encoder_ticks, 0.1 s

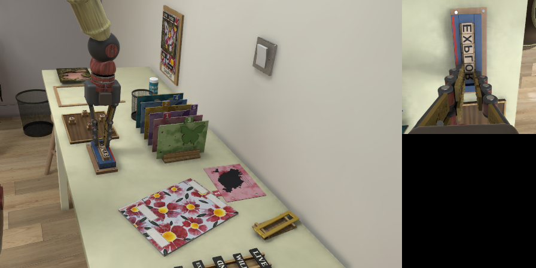R joints -21 15 43 99 2 26 108, 463 173 51, -4 0 -100, -100 -1 4, 15. Torso joints 260. Camera 297 -795 596, 41 79 -46, 91 -40 11
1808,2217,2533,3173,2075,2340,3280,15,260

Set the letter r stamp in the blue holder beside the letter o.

1807,2217,2533,3172,2073,2340,3283,28,260
